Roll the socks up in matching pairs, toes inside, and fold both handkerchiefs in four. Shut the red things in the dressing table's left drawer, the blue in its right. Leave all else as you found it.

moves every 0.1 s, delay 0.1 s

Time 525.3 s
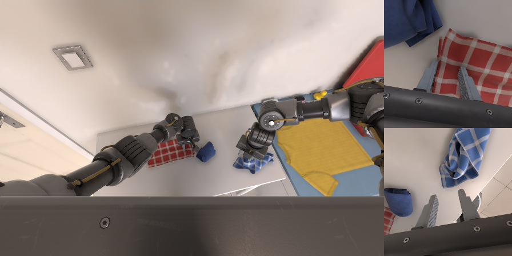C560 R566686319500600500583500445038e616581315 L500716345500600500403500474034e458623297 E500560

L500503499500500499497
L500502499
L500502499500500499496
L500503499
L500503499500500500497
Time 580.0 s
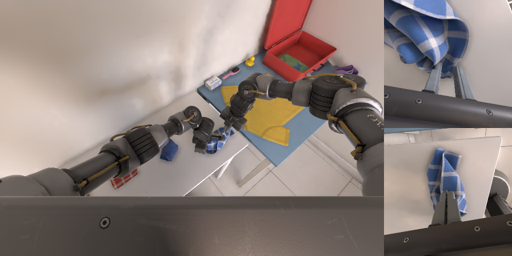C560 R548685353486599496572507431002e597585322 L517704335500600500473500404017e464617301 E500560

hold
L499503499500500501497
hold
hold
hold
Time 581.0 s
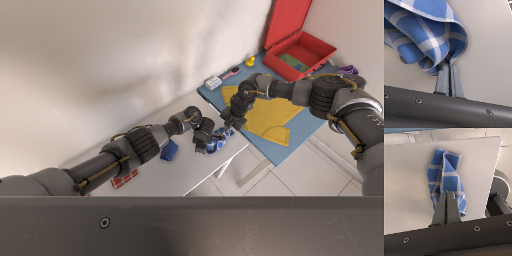C560 R548685353486599496572507431002e597585322 L517704335500600500473500404002e465617301 E500560

hold
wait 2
R499498499500503499500 L498496499500499500500
R499496498501506499500 L497489499501499500500
R498494496501510498500 L496480500502498500500
R497492493501512498500 L495474499502497500500
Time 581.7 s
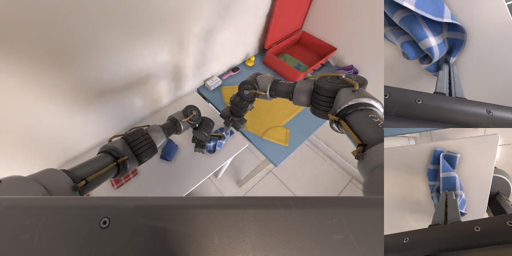C560 R547684352488599498566507425002e598585322 L516699335500600502475502403002e462618301 E500560

R496490492502513498500 L493472500502496500500
R496489493503513498500 L493473502503496499500e493500502
R497492495502509498500 L501478504504497498500e491485519
R498495497502506499500 L499487502e487467536
R498496498501504499500 L489496498499498501500e486467534
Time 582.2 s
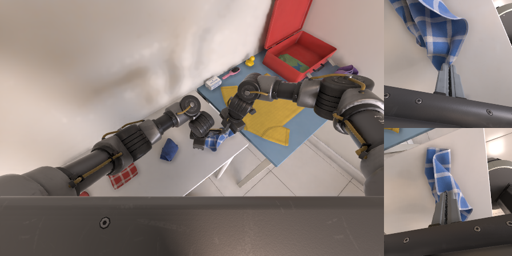C560 R546679349491600504551508414002e601585321 L515687336502600508480509402002e457613308 E500560

R498496498501503499500 L487497498498498502500e489480520
R498496497502503499500 L492494499499498501500e494491509
R498495497502504500500 L494492500500498500500e494494505
R498495497502504500500 L495492500501498500500e493494505
R497492495502507499500 L492487500502497500500e488486512
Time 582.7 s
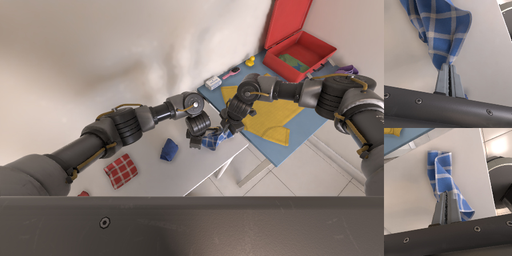C560 R545677348493599508545510411002e601584321 L510684335500600508484508402002e453607314 E500560

R495488493504510498500 L486481500503496500500e482477519
R493484492505512497500 L481477500504495500500e478472521
R492483490505512497500e490491507 L480476499503495499500e479471519
R491482490505512498500e488484510 L480476499504495499500e481471517
R491482490505511499500e487481511 L480477499504496500500e483472515
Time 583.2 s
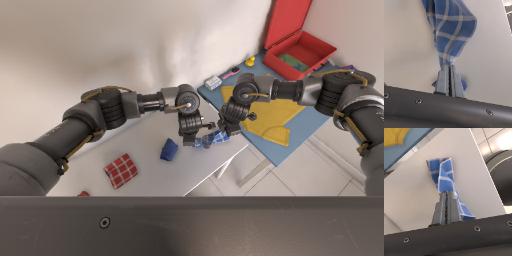C560 R541669344499598517526517405002e598580324 L501673335501599515492515402002e442593324 E500560

R490482490504510501500e487480511 L481477499504497500500e485471513
R489481490503510502500e486478510 L482477500505498500500e486467514
R489480489503510502500e484477510 L481477499505498500500e488464513
R488479488504509502500e481476510 L481477498505497500500e491463512
R488478489505508502500e479474510 L482476498505497500500e494461511
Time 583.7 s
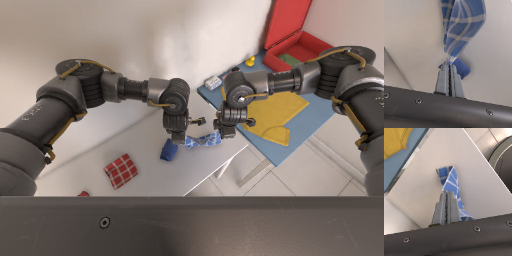C560 R535659338500597525508525404002e590569329 L491660334500597525497525403002e435576330 E500560

R489478490505507501500e476473509 L484475497506498500500e498460510
R491478491505505501500e474470508 L485475497506499500500e501457508
R492478491506504501500e472468507 L485475497506500500500e504455506
R494481492506502501500e474473504 L488479497505500500500e507460503
R496486494505501500500e478479502 L491484498504500500500e509467502
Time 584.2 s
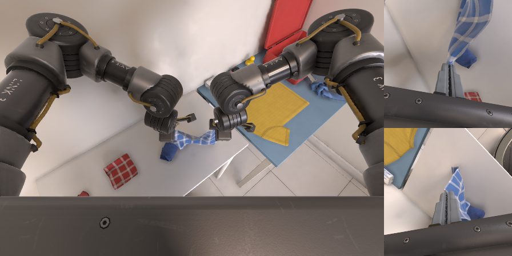C560 R531647333500594535500535406002e577553333 L483647333501594535499535406002e436553334 E500560

R498492496 L495491499e506480501
R500497499
R500500500500501500500
hold
R500500500 L500499500501500500500
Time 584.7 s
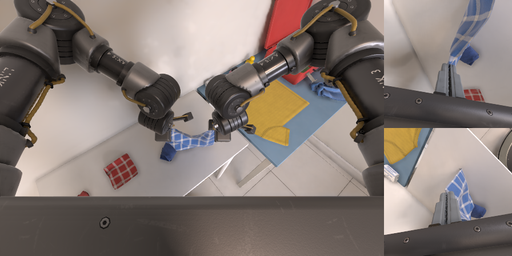C560 R530645332501593537498537407002e573550333 L482645333501593537499537407002e438548334 E500560

hold
hold
hold
hold
hold
R500498500 L500498500
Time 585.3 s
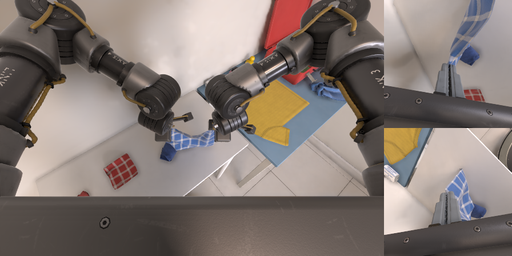C560 R530645332501593537499537407002e574550333 L482645333501593537499537407002e438548334 E500560

R500492500e501491500 L500492500e500493500
R500483500e500483500 L500484500e500484500
R500477499e500477500 L500478499e500478500
R500477499e500477500 L500477499e500477500
R500479500e500479500 L500478500e500479500
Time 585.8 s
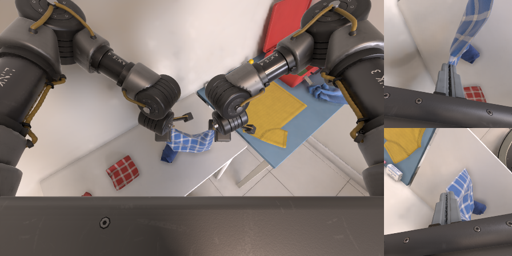C560 R530645332501593537499537407002e574550334 L482645333501593537499537407002e438549334 E500560

R500486500e500486500 L500486500e500486500
L500494500
hold
hold
hold
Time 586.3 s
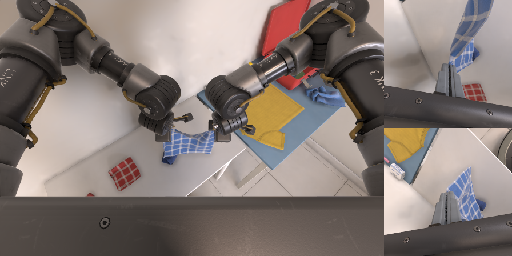C560 R530646332501593537499537407002e574550333 L482646333501593537499537407002e438549334 E500560

hold
hold
B497500506
B492500517
B486500530
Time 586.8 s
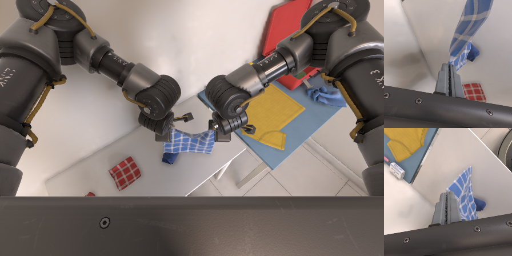C560 R530646332501593537498537407002e573550333 L482646333500593537499537407002e438549333 E500560

R497498498 L498499497 B480499542
L497499497 B474499554
L497499497 B470498563
R499499498 B468498569
R500500499500499500500 L500499499 B466498572
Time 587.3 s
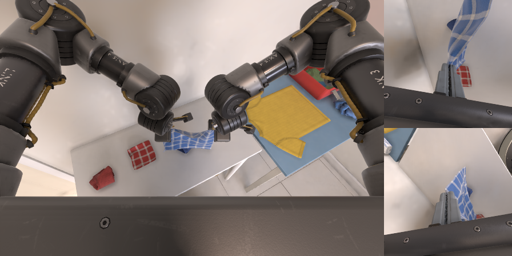C560 R530645333501593537499537407002e577550334 L482646333501593537499537407002e441549338 E500560

B463498575
B463497575
R500499498 B465498573
B468498567
B471498560
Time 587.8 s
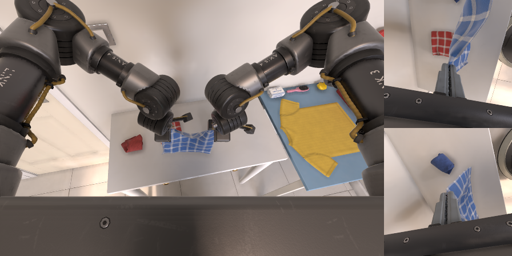C560 R530645333501593537499537407002e577550334 L482645333501593538499538407002e441549338 E500560

B475498551
B480499540
R503500500 B487499527
L502500501 B492499516
L502501502
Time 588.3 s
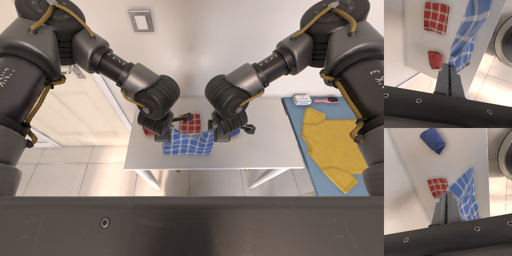C560 R530645333501593537499537407002e574550334 L482645333501593538499538407002e438549335 E500560

L502501502
hold
hold
hold
hold
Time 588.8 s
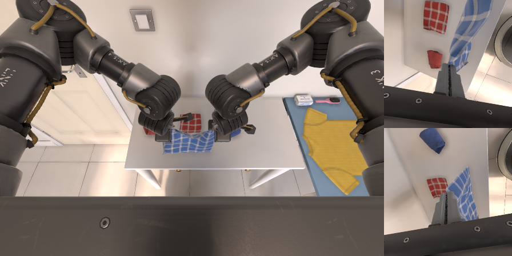C560 R530645332500593537499537407002e574550333 L482646333501593537499537407002e438549334 E500560

B500500500
hold
hold
hold
hold
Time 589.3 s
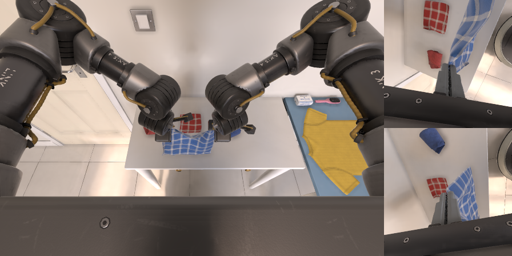C560 R530645332500593537499537407002e574550333 L482646333501593537499537407002e438549334 E500560

hold
hold
hold
hold
hold
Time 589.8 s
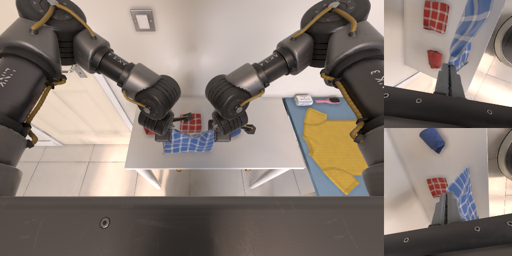C560 R530645332501593537499537407002e574550333 L482646333501593537499537407002e438549334 E500560

hold
hold
hold
hold
hold
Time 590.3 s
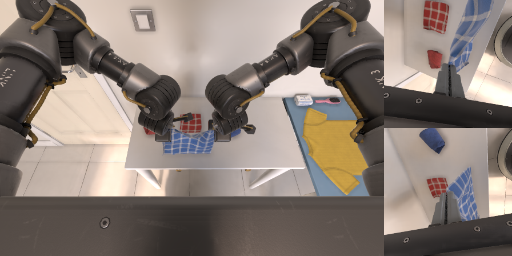C560 R530645332501593537499537407002e574550333 L482646333501593537499537407002e438549334 E500560

hold
hold
hold
hold
hold
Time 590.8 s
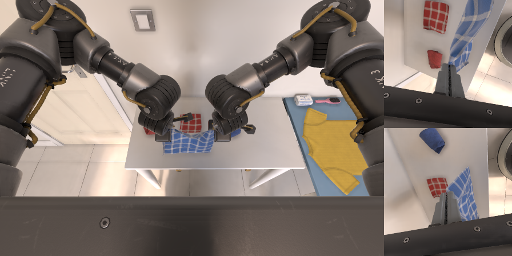C560 R530645332501593537499537407002e574550334 L482646333501593537499537407002e438549334 E500560

hold
hold
hold
hold
hold
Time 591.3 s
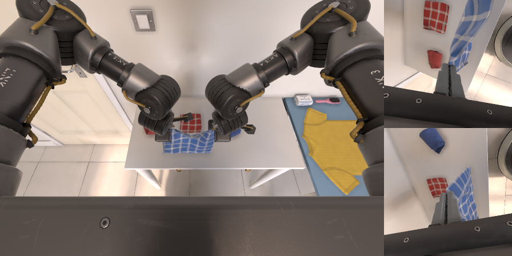C560 R530645332500593537499537407002e574550333 L482646333501593537499537407002e438549334 E500560

hold
R502501496499500500500 L499503498499500500500e500500501
R503503492497500500500e499495501 L498507495498500500500e501499500
R504507488496500500500e497494501 L497512492497500500500
R505509485495500500500e500499501 L497515491497500500500
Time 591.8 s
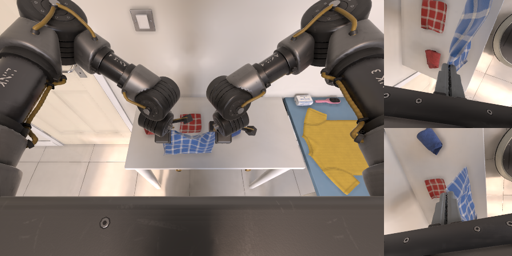C560 R531647329501594533499533406002e573549334 L481649331501594534499534406002e438550334 E500560

R504512485494500500500 L496517491497500500500
R503515488493500500500 L497517490496500500500
R502516494494500500500 L498518489495500500500
R501514500495500500500 L498518490494500500500
R500513508496500500500e513514498 L498517495494500500500
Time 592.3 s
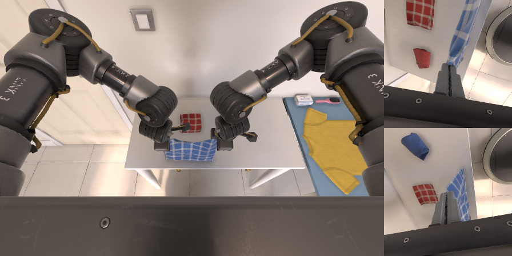C560 R532654325501597524499524403002e577554333 L480658326500596527498527404002e435558334 E500560

R500513513497500500500e514514498 L499515501495500500500
R500513514497500500500 L500514508496500500500
R500512514 L500513514497500500500
R500512513498500501500 L500513515497500500500
R500512512497500500500 L500513514498500500500
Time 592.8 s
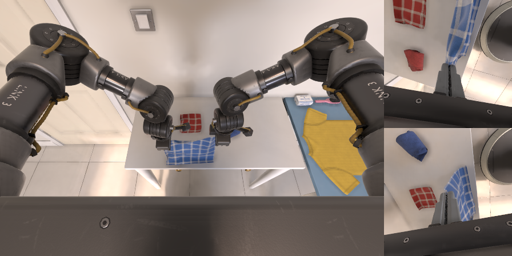C560 R533662333500598518499518402002e582561332 L479666331500598520498520402002e431563333 E500560

R500512512497500500500 L500512514498500499500
R500512512498500500500 L500513513497500499500
R500513513498500501500 L500513513497500500500
R501512513498500500500 L500513513498500500500
R501512513498500500500 L501513514498500500500e504506499
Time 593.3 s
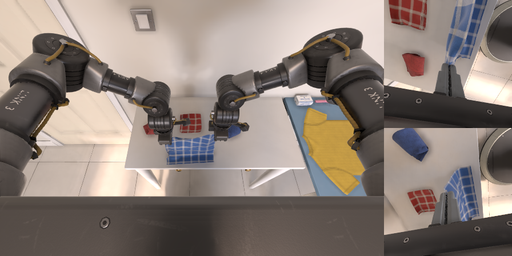C560 R533668339501599514499514401002e583565331 L479673338500599515498515401002e430568332 E500560

R500513512498500500500 L500513513498499500500e504506499
R500513512498500500500 L500513513498500500500e505506499
R500512512498500500500 L500513513498500500500
R500512513498500500500 L500513513498500500500
R500513513498500500500 L500513513498500500500
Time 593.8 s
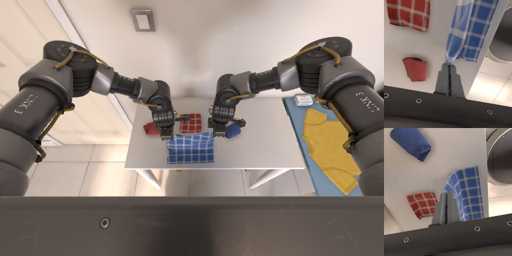C560 R533676346501600510499510400002e581570331 L480681345500599511498511401002e433572331 E500560

R500512513498500500500 L500513513498500500500
R500512512498500500500 L500513513498500500500
R500512512498500501500 L501513513498500500500
R500512513498500501500 L501513514498500500500
R501512514498500500500 L500513514498500500500
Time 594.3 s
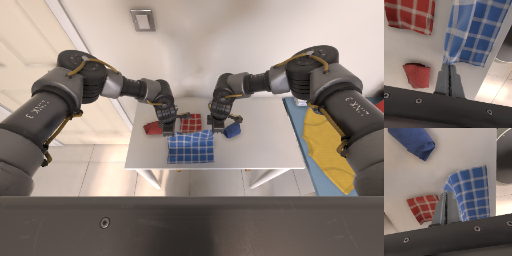C560 R533683353500600505499505400002e577574330 L480688353500600507498507400002e437577330 E500560

R500511513498500500500 L500513513498500500500
R500510514498500500500 L500512514498500500500
R500511514498500500500 L500512514497500500500
R500511514498500500500 L500512514497500500500
R500510513498500500500 L500511514498500500500
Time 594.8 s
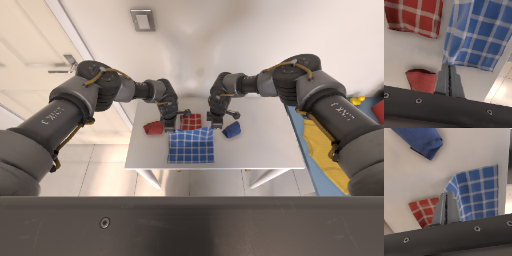C560 R533688360500600502499502400002e570579329 L480694359500600502498502400002e445583328 E500560

R500508511 L500509511499500500500
R500506508499500500500 L500506508499500500500
R500503504 L500503504
hold
hold
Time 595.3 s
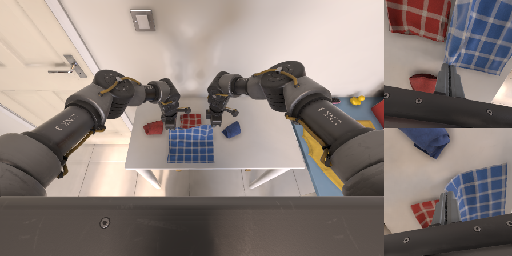C560 R533691363500600500499500400002e565582328 L480697363500600500498500400002e451587326 E500560

hold
R500500497501500500500 L499500497501499500500
R500500493503500500500 L499500494503499500500
R499500488506500500500 L499499490505500500500e478499503
R499499485507500500500e517495502 L500498488506500500500e475502501
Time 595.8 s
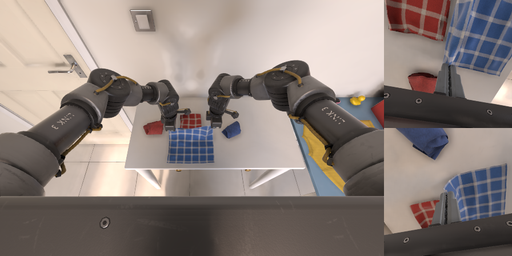C560 R533691361500600505499505400002e570581328 L480697361500600504499504400002e446586327 E500560

R499499483507500500500 L499498486507500500500
R499499483507500500500 L499499486507500499500
R498501483507500500500 L499500487507500499500
R499501484507500500500 L499500487507500500500
R499502484507500500500 L500500487506500500500
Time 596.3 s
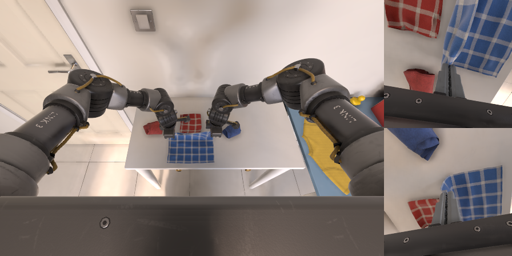C560 R532691351500598519499519402002e577581328 L479696353500598519499519402002e435587327 E500560

R499503484507500500500 L499501486506499500500
R499505484507500500500 L499503486506500500500
R499506484507500500500 L498504486507500500500
R499506484507500500500 L498504487507500500500
R499506485507500499500e504516493 L498504487506500500500
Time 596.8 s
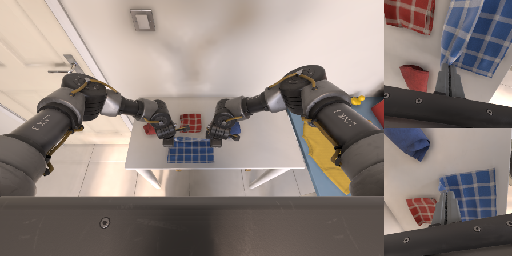C560 R532693343500595532499532405002e579585326 L478698346500595530499530405002e431589325 E500560

R499507485507500499500 L499505488507500500500
R499508486507500500500 L499506488507500500500
R499509486507500500500 L499506488507500500500
R498510486507500500500 L498506489507500500500e493515491
R498510486507500500500e501519490 L499508489507500500500e493517490
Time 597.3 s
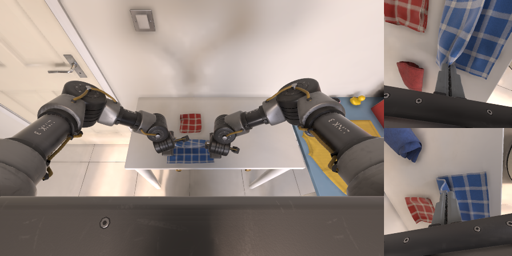C560 R531698336501591542499542409002e579593322 L478701340500591541499541409002e428595322 E500560

R499510487507500500500e505521487 L499509490508500500500
R500511488507500500500e502519488 L499509490508500500500e497514490
R500511489507500500500 L500508490507500500500e494516489
R499512488507500500500 L499509490507500500500
R499512489506500500500 L498509490507500500500
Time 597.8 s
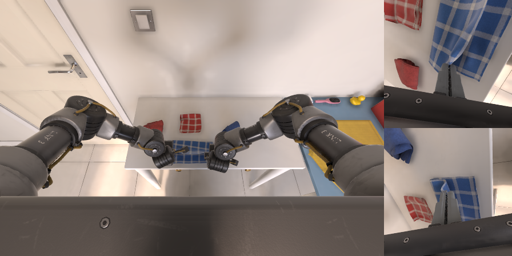C560 R530703330501585553499553415002e578603317 L477705335500585552499552415002e426603317 E500560

R499512489506500500500 L498509490506500500500
R500513490506500500500 L499510491506500500500
R500513489506499500500 L501510492507500499500
R500512491506500500500 L500509492506500500500
R500511492504500500500 L500508492505500500500
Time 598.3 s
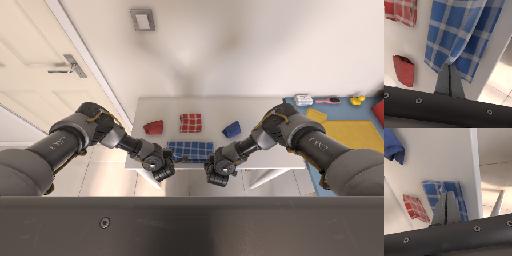C560 R530710324501578562499562422002e572608313 L477711331500579562499562421002e432607315 E500560

R500508494503500500500 L500506494503500500500
R499504497 L500503498502500500500
hold
hold
hold
R501500499500500500512 L500500498500501500512
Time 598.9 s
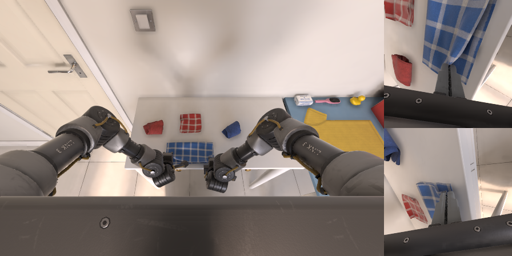C560 R530712323501577564499564423002e570610312 L477712329500577564499564423002e434608314 E500560

R501499498500500500526 L500499496500501500525
R501496495 L500496492499500500500
R500493492499500500520 L499493489498500500517
R499490491497500500500 L499491487498500500500
R499488492496500500500 L500490487498500500500
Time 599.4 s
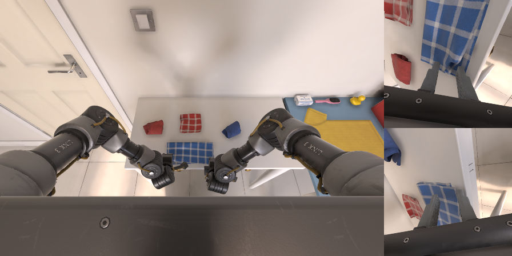C560 R530710320501578563499563422033e573610312 L476710325501578563499563422032e432608314 E500560

R501488495495500500500 L500490491496500500500
R501488497493500500503 L500490496493500500504
R501488499492500500500e518496501 L500489498492500500500
R501487500492500500500e517497500 L499487498492500500500
R501486501493500500500e518499498 L499486498492500500500
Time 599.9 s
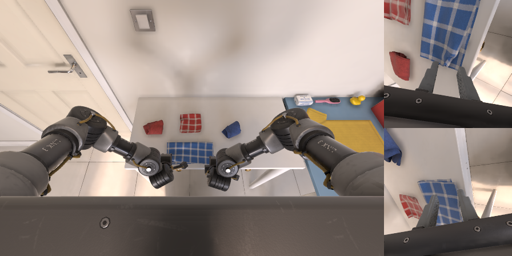C560 R530704318501585553499553415036e582609312 L476705322501584554499554416036e421608312 E500560

R502487501493500500500 L499485499492500500500
R502489502494500500500 L499487499493500500500e488502494
R502492503495500500503 L499491499495500500503e493501497
R501495502 L499495500
L499498500499500500500
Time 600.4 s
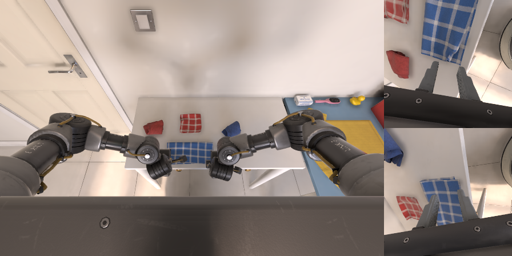C560 R531698319501590544499544410037e588608311 L476698321501590544499544410039e415609309 E500560

hold
hold
hold
hold
L500502502498500500497
L500503503495500500495
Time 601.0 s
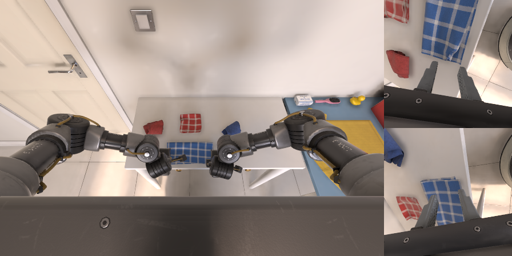C560 R531698319501590544499544410039e588608311 L476698321501590543499543410039e415609309 E500560

L499504506491500500500
L499505507489500500497
L499505508488500501500
L499505508488500501497
L499505508488500500500
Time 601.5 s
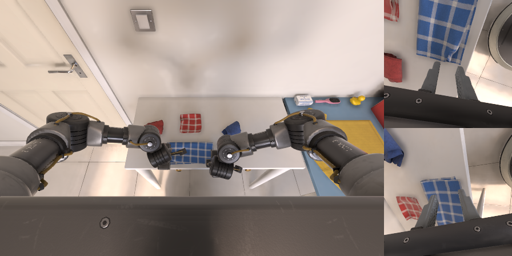C560 R531698319501590544499544410039e588608311 L475701325500597525498525403027e417607311 E500560

L498505508488500500497
L499505507488500500500
L499505507488500500500
L499504506490500500500
L500502505493499500500
